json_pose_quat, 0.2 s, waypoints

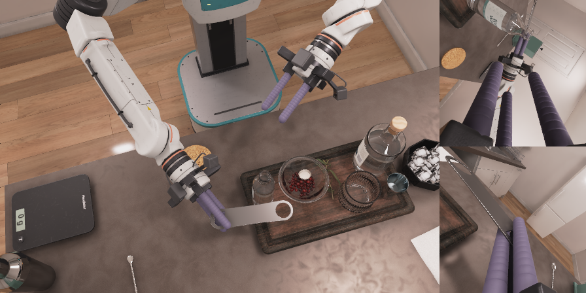R 926 -214 174, 89 41 -20, 23 -3 97, 8. L 744 -43 255, 50 -77 -39, 73 13 67, 45. Camera 1114 -216 967, -42 4 -91, 26 96 -8
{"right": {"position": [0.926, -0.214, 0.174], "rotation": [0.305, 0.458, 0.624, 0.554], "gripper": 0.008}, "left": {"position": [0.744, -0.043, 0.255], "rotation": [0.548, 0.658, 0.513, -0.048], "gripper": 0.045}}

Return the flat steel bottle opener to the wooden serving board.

{"right": {"position": [0.926, -0.209, 0.161], "rotation": [0.307, 0.460, 0.623, 0.553], "gripper": 0.000}, "left": {"position": [0.745, -0.040, 0.252], "rotation": [0.538, 0.667, 0.514, -0.040]}}
